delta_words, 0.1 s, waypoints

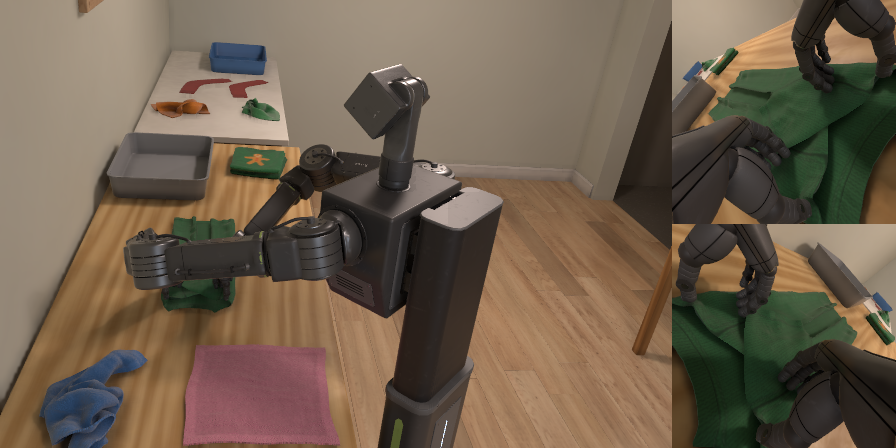R -209 940 1400, 0 100 0, -48 0 87, 46, tips 12 10 104, 18 68 105, 3 68 106, -10 69 102, -23 70 92. L -335 940 1386, 0 100 0, -26 0 -97, 46, tips 12 -10 104, 18 -68 105, 3 -68 105, -10 -69 103, -23 -70 92. Base. Camera 964, 4 46 89, 100 -10 0

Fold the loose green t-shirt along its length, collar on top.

R left 1 down 2 tipaway 0 close 1i500500500m500500500r500500500l500500500 L down 3 tipaway 0 close 1t500500500i500500500m500500500r500500500l500500500 B500500500
